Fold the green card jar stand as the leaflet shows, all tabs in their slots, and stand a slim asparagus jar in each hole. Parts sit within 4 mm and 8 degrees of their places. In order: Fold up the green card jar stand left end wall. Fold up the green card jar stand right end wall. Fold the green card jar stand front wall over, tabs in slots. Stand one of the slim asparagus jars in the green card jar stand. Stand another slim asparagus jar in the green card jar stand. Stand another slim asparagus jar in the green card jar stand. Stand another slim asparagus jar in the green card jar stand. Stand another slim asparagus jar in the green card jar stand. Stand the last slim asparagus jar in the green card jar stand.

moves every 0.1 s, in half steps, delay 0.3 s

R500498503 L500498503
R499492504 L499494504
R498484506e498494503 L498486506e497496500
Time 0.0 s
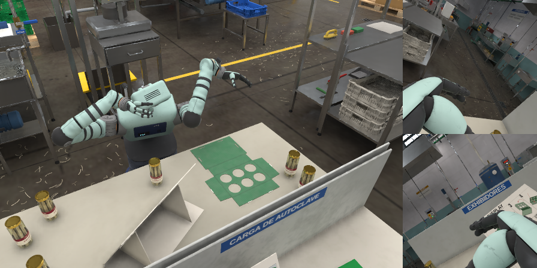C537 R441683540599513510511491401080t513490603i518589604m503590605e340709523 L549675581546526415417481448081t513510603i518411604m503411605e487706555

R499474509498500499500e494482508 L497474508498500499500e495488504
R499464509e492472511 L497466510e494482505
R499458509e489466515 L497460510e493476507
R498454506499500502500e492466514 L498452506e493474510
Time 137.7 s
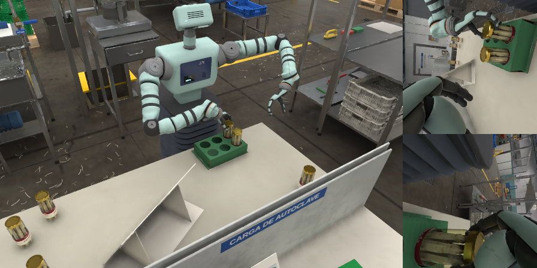C537 R535736580551585484533498595047t513512604i518573607m504571606e441707537 L595710575514582444593509537065t512499604i518422606m503422605e610656676

hold
R497500501499500502500t500519497i499494500m500488497
R497504501t500506499i500498500m500496499
Rt500499500i500501500m500501500
Rt500499500
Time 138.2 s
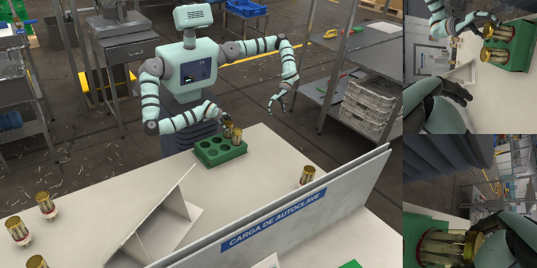C537 R535737580551585484532499595047t513512604i518573607m504571606e441707538 L595710575514582444593509537065t512499604i518422606m503422605e610656676

Rt500499500i500502500m501502500
Rt500499500i500503500m500502500
Rt501494500i500506500m500506500
Rt500489500i500509499
R497492503t500491500i500507498
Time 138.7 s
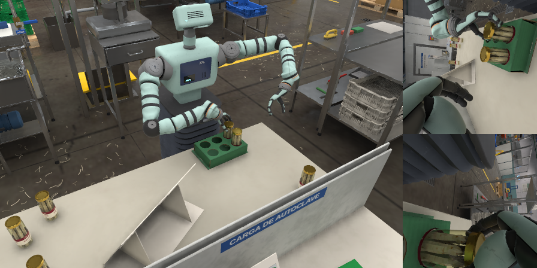C537 R535738580550585484533499595052t513509604i518575607m504573606e441707538 L595710575514582444593509537065t512499604i518422606m503422605e610656676

R493468501t500496500m500501500
R487442499501502498500 L497496501
R481434489501504498500t500501500i500499500
R471436476501506498500i500498500
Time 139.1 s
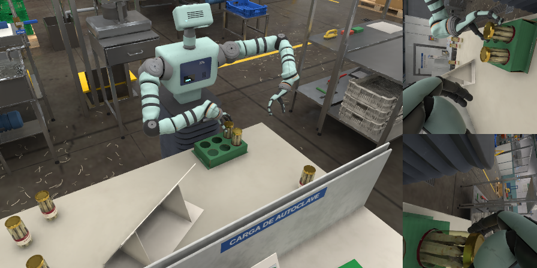C537 R535736580550585484533499595068t513500605i518583606m504578606e441707538 L595710575514582444593509537065t512499604i518422606m503422605e610656676

R459446460501510498500i500497500e453468483
R451460443501514498500i500496500
R443474433502516496500i500496500
R437482426502518496500i500496500
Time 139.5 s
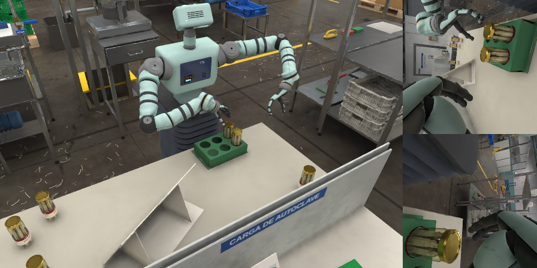C537 R530723576551584482536498593067t513500604i518583606m504578606e438699532 L596710575514582444593510537065t512499604i518422606m503422605e610656676

R436486423501518498500i500498500
R436486423501516498500
R438488424501516498500
R438488424501518498500
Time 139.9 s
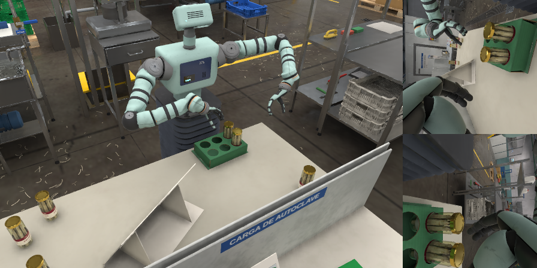C537 R518718560550584477548496588065t513500604i518578606m504578606e420693531 L595710575514582444593509537065t512499604i518422606m503422605e610656676

R436488423501518498500e432476529
R437488421501518498500
R437488421502518496500
R438488424502518496500
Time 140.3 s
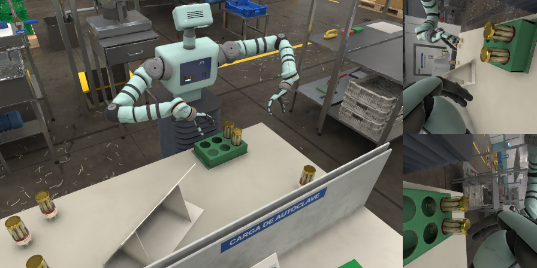C537 R504715542548583471559494581065t513500604i518578606m504578606e401685535 L595710575514582444593509537065t512499604i518422606m503422605e610656676

R438488424501518498500
R438486424501516498500
R438484424501516498500
R440486429501516498500
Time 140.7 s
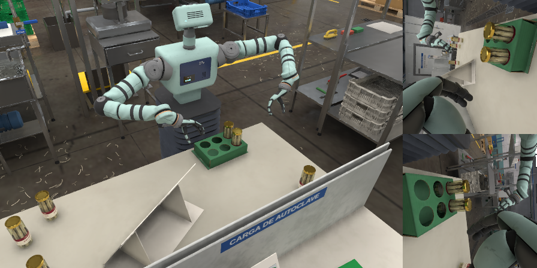C537 R491713524546582466569491572065t513500604i518578606m504578606e389680541 L595710575514582444593509537065t512499604i518422606m503422605e610656676

R464492458498510499500
R488496488
R500496500500502500500
hold
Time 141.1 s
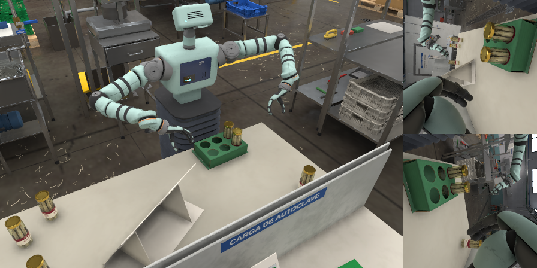C537 R479710507543582463576489564065t513500604i518578606m504578606e382676546 L595710575514582444593509537065t512499604i518422606m503422605e611656676

hold
R498498504 B502494500
B505483500
R493500497500500500500 B509471500
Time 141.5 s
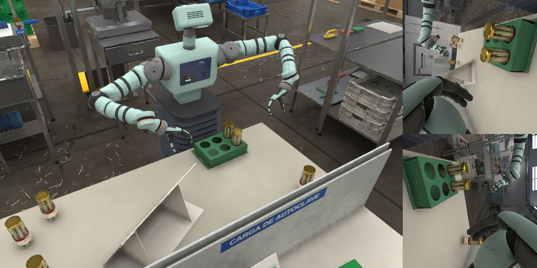C537 R478710507543582462577489563065t513500604i518578606m504578606e382676546 L595710575514582444593509537065t512499604i518422606m503422605e610656676

B513461500
B515452500
B517445500
B518442500
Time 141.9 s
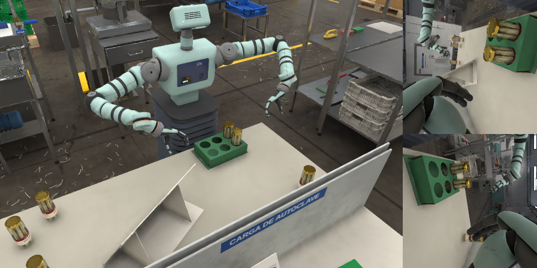C537 R473709501542582461577490563065t513500604i518578606m504578606e377676541 L590710569513582444593510537065t512499604i518422606m503422605e606656670

B518441500
B518442499
B517446499
B515452500
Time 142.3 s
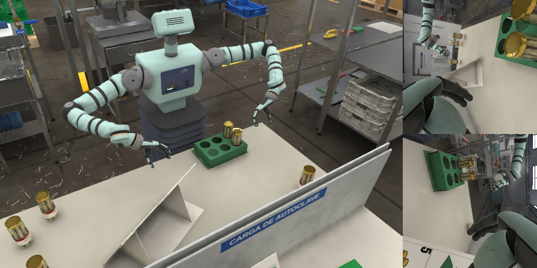C537 R454710480542582462577490563065t513500604i518578606m504578606e361676523 L571710549514582444593509537065t512499604i518422606m503422605e589656652

L503498503499500502500 B512461500
B509471500
B506483500
hold
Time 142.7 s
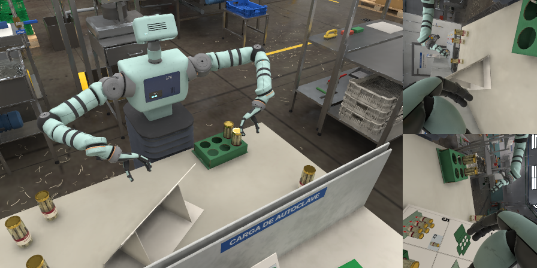C537 R437710462543582462577489563065t513500604i518578606m504578606e343676504 L554710531514582445593509537065t512499604i518422606m503422605e572656634

hold
hold
hold
hold
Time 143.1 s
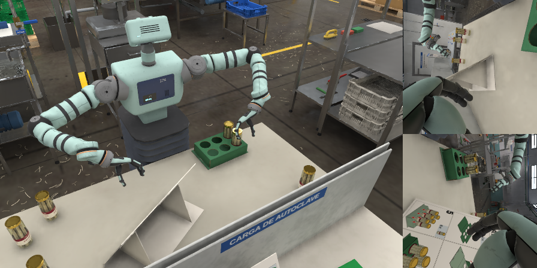C537 R433710458542582462577489563065t513500604i518578606m504578606e337676498 L550710526513582444593510537065t512499604i518422606m503422605e566656628

hold
hold
hold
hold
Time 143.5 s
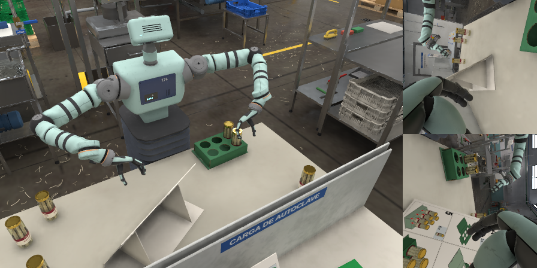C537 R434710458542582462577490563065t513500604i518578606m504578606e338676498 L551710526513582444593510537065t512499604i518422606m503422605e566656627

R483496470499516502500t500496500i500505500m500504500
R464498438499532502500t500494500i500507500m500506500
R458498427499536502500
R457498426497536503500i500502500
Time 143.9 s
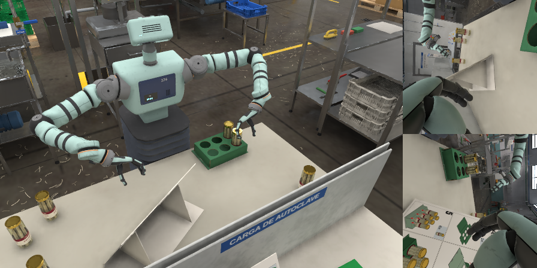C537 R433710457541582461578490561065t513500604i518578606m504578606e338676498 L551710527513582444593510537065t512499604i518422606m503422605e566656627

R457496426497536503500
R458496427497536503500
R459496425497538503500
R458496427498538504500
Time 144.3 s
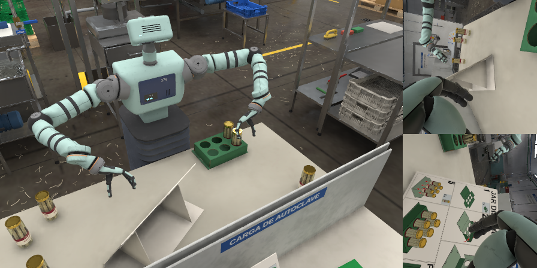C537 R424710440528582451592492538077t513494604i518584606m504584606e337674498 L551710526513582444593510537065t512499604i518422606m503422605e566656627

R455500429498538504500
R451502434497538503500
R442508443497536503500
R434514453497536503500e497490503
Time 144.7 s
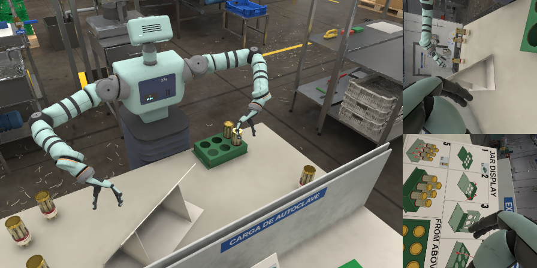C537 R415710423512583445599494512077t513494604i518584606m504584606e338672497 L551710526513582444593510537065t512499604i518422606m503422605e566656627

R427520458497538503500e497492501
R423522461497538503500e497496503
R422524463498538504500
R422524463498538504500
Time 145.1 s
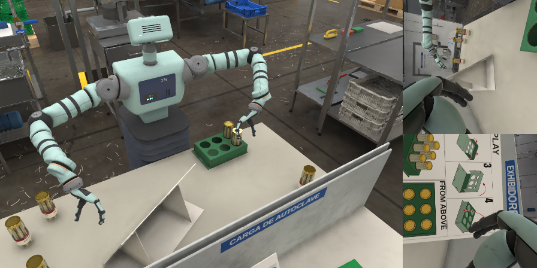C537 R402713410495582443599495484077t513494604i518584606m504584606e339671496 L551710526513582444593510537065t512499604i518422606m503422605e566656628

R422524463497536503500
R422524465497536503500
R420524464498538504500
R426522465498536504500
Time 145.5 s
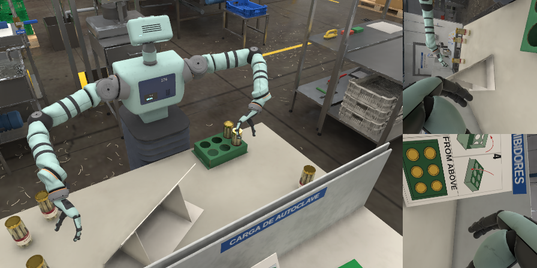C537 R384719401477581446590497457077t513494604i518584606m504584606e339671496 L551710526513582444593510537065t512499604i518422606m503422605e566656628

R456512480498522504500
R486502496
R497496501
hold
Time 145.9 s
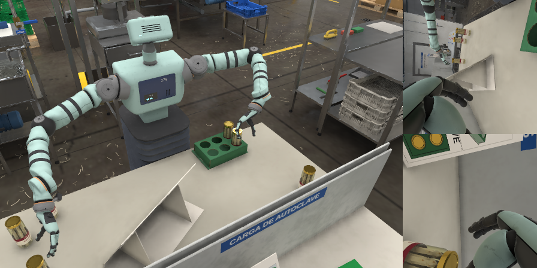C537 R368725393463580453577498436077t513494604i518584606m504584606e341675495 L551710526513582444593510537065t512499604i518422606m503422605e566656628

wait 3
R501496503
hold
R501496503
hold
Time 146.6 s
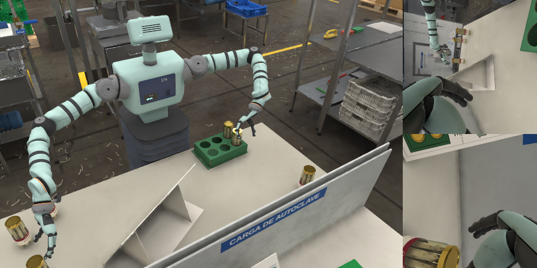C537 R368725392461580453576498435077t513494604i518584606m504584606e342675494 L551710526513582444593510537065t512499604i518422606m503422605e566656628

hold
R492516490t500503500i500498500m500498500
R484536477t500505500i500496500m500496500
R482540477t500505500
R483536479t500505500i500497500m500496500
R482534481t500505500i500497500m500496500
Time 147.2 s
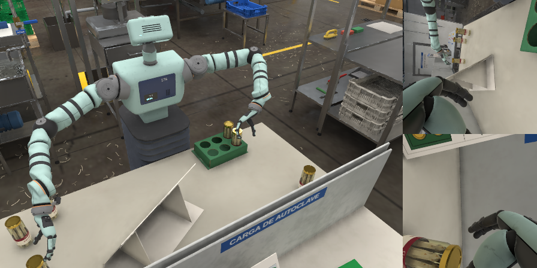C537 R367728390462580453576498435074t513496605i518583606m504583606e343677494 L551710527513582444593510537065t512499604i518422606m503422605e566656628

R483530484t500505500i500497500m500496500
R490516493t500505500i500497500m500496500
Rt500505500i500497500m500496500
Rt500504500i500497500m500495500
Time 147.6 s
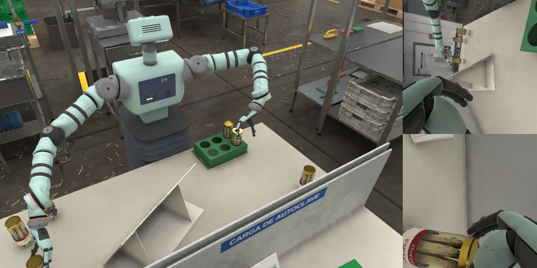C537 R363737385462580454576498435064t513502605i517578606m504578606e350684490 L551710526513582444593510537065t512499604i518422606m503422605e566656628

Rt500504500i500497500m500495500
Rt500504500i500497500m500495500
Rt500499500i500497500m500495500
Ri500497500m500500499
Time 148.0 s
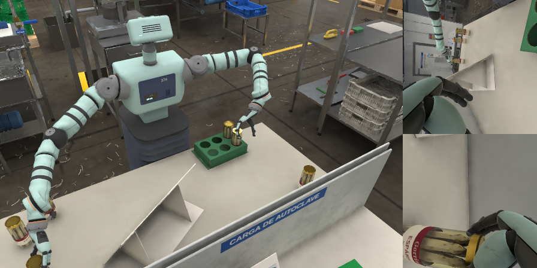C537 R362738384462580453576498435055t513507605i517575606m504573606e352686489 L551710526513582444593510537065t512499604i518422606m503422605e566656628

Ri500497500
Ri500497500
Rt500506500i500498500m500497500
Rt500517499i500492500m500493500
Rt501526496i500485498m500490499
Rt501527495i500483498m500490498
Rt502528494i499481497m500488497
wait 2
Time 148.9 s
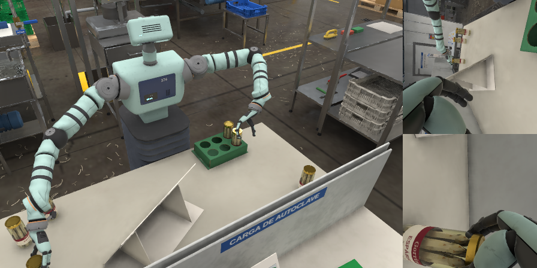C537 R362738384462580453576498435048t513509605i518570606m504570605e352686489 L551710526513582444593510537065t512499604i518422606m503422605e566656628

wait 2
R511470516500496500500
R524448530500490500500
R538444548498486499500
R552448565498480499500
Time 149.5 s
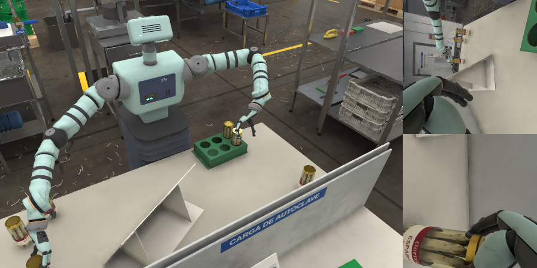C537 R362738385462580453576499435048t513509605i517570605m503569605e352686489 L551710526513582444593510537065t512499604i518422606m503422605e566656628

R563452574500476500500
R568458579501474498500
R570462579501474498500t499528494
R571462580503472499500
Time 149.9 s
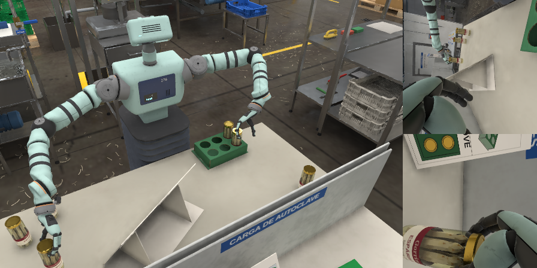C537 R371727396467579448583498445048t515509605i517570605m503569605e341677495 L551710526513582444593510537065t512499604i518422606m503422605e566656628

R570462579503472499500
R569462581501474498500
R569460581500474500500
R565464575500474500500
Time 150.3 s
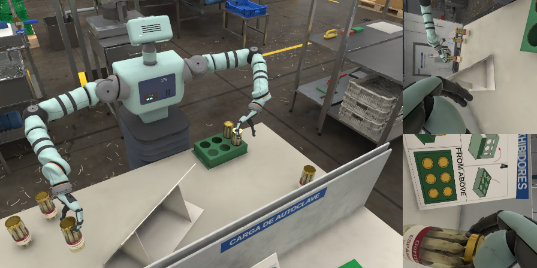C537 R386720413479579443593498463048t514509605i517570605m503569605e333667502 L551710526513582444593510537065t512499604i518422606m503422605e566656628

R540476547501484498500
R513488519503494499500
R502494505
hold
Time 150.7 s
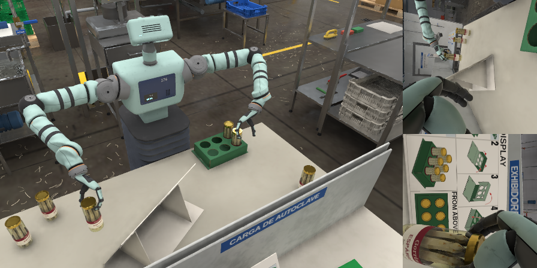C537 R400713428489579440598498480048t514509605i517570605m503569605e331657505 L551710526513582444593510537065t512499604i518422606m503422605e566656628

hold
hold
Rt498528494i500482497
R502492505
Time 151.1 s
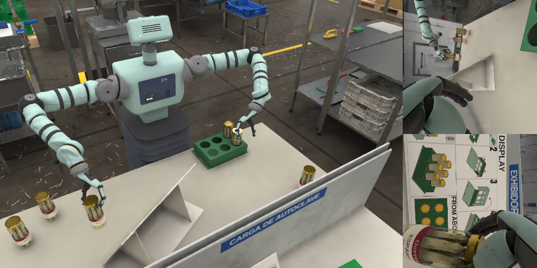C537 R401713429490580441598498481048t514509605i517570605m503569605e331657505 L551710526513582444593510537065t512499604i518422606m503422605e566656627

hold
R501494503
hold
hold
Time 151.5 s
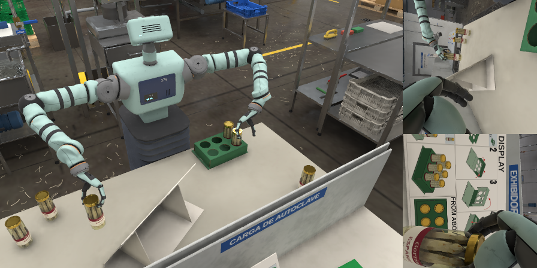C537 R401713429490580441598498481048t512509605i518570605m503569605e331656505 L551710526513582444593510537065t512499604i518422606m503422605e566656628

B500504500
B500516500
B500532500
B500543500
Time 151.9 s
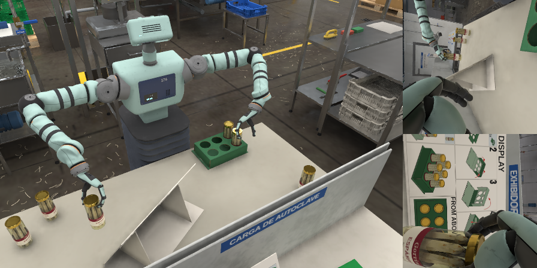C537 R401713429490580441598498481048t512509605i518570605m504569605e331657505 L551710526513582444593510537065t512499604i518422606m503422605e566656627

Rt502528494 B500546500
B500542500
B500530500
hold
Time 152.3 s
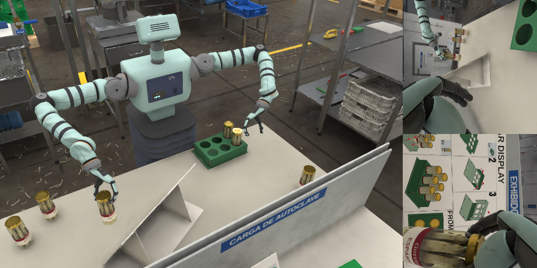C537 R414713436490580441598498481048t512509605i518570605m504569605e341657511 L563710534513582444593510537065t512499604i518422606m503422605e577656634

hold
hold
hold
hold
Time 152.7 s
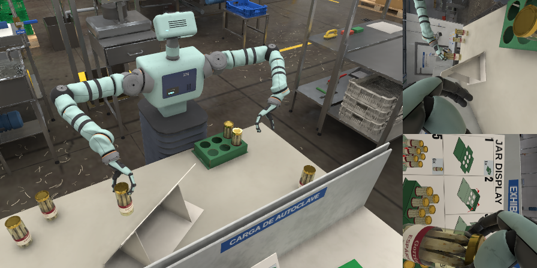C537 R425712443489579440598499481048t513509605i518570605m504569605e352656518 L574711540513582444592511537065t512499604i518422606m503422605e588656640

hold
hold
hold
hold
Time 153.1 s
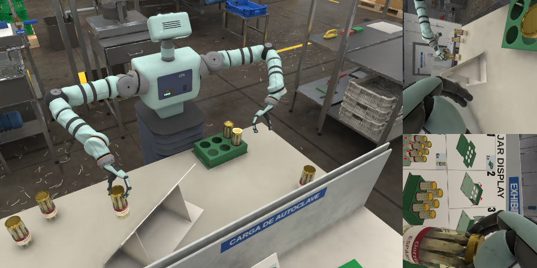C537 R422713441490580441598498481048t513509605i518570605m504569605e352657518 L572710539513582444593510537065t512499604i518422606m503422605e588656640

E502501
E519504
E548510
E580516
